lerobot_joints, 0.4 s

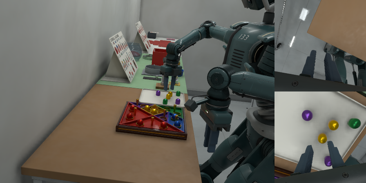R joints 100 70 -118 122 -97 72 -75, 362 -299 68, 0 0 -100, -79 -61 0, 33. L joints 105 108 -109 138 -96 90 -136, 244 395 122, 0 0 -100, 24 -97 0, 20. Torso joints 381. Base. Camera 401 1148 517, 8 -94 -32, -99 -11 8
{"right_j1.pos": 100.2, "right_j2.pos": 70.0, "right_j3.pos": -118.1, "right_j4.pos": 122.4, "right_j5.pos": -97.1, "right_j6.pos": 72.3, "right_j7.pos": -75.0, "right_grip.pos": 30, "left_j1.pos": 104.9, "left_j2.pos": 108.2, "left_j3.pos": -108.7, "left_j4.pos": 137.6, "left_j5.pos": -96.1, "left_j6.pos": 90.4, "left_j7.pos": -136.1, "left_grip.pos": 18, "t1.pos": 381.3, "forward.pos": 0.0, "left.pos": 0.0, "turn_left.pos": 0.0}

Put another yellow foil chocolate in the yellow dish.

{"right_j1.pos": 98.3, "right_j2.pos": 70.8, "right_j3.pos": -119.0, "right_j4.pos": 121.9, "right_j5.pos": -99.2, "right_j6.pos": 70.6, "right_j7.pos": -75.7, "right_grip.pos": 30, "left_j1.pos": 104.8, "left_j2.pos": 108.1, "left_j3.pos": -108.7, "left_j4.pos": 137.6, "left_j5.pos": -96.1, "left_j6.pos": 90.4, "left_j7.pos": -136.0, "left_grip.pos": 18, "t1.pos": 381.3, "forward.pos": 0.2, "left.pos": 0.0, "turn_left.pos": 0.0}
